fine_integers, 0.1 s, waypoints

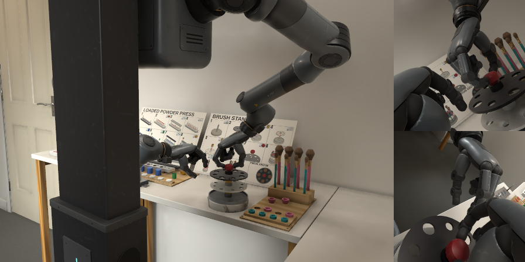R 412 -9 932, 0 -1 -100, -46 89 -1, 12, tips 17 26 107, 26 66 109, 6 44 64, -13 42 57. L 347 75 926, 55 -21 -81, -80 14 -58, 21, tips 17 -21 123, 26 -72 124, 6 -44 75, -13 -40 67. Base. Camera -528 -605 1250, 77 61 -17, 62 -78 1
41180,-888,93160,7509,-30475,99,1248,1675,2619,10716,2569,6588,10885,560,4445,6404,-1345,4173,5687,34711,7455,92596,-17176,21129,-7719,2099,1717,-2058,12331,2583,-7217,12447,560,-4395,7475,-1310,-4025,6680,0,0,0

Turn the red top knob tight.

41415,-1089,93088,4323,-31065,70,0,1723,2983,10604,2474,5935,10647,560,4466,6416,-1328,4158,5688,34863,7410,92611,-17319,21177,-7671,2162,1710,-2006,12306,2624,-7292,12441,560,-4399,7400,-1312,-4025,6691,2,-2,-5
